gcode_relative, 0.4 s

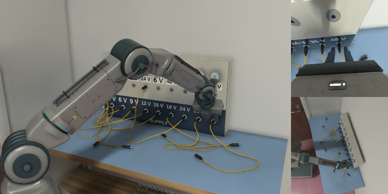R 802 -137 94, 63 15 -76, 22 -98 0, 29. Base. Camera -253 -696 545, 72 63 -29, 66 -75 -2

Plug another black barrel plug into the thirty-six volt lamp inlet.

G91 G1 X-24.3 Y-40.4 Z7.2 A0.2 B0.3 C-15.4 S28.6
M100 (base) -0.3 0.0 0.0
